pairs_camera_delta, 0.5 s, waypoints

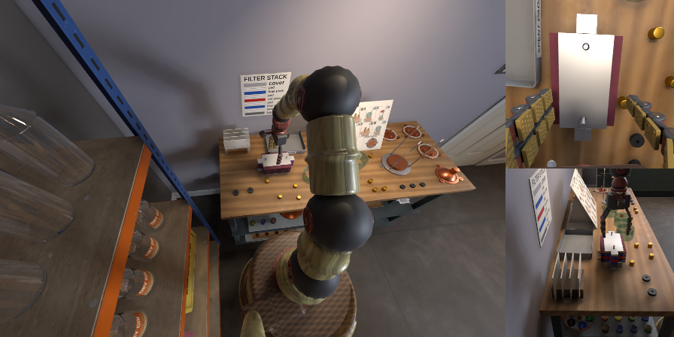R 122 -75 983, 0 56 83, 21 81 -55, 95. Base. Camera 925, 0 -55 -83

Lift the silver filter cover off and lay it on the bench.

position x=+10 y=+16 z=+42 rotation rx=+0.0 ry=+2.5 rz=+4.1
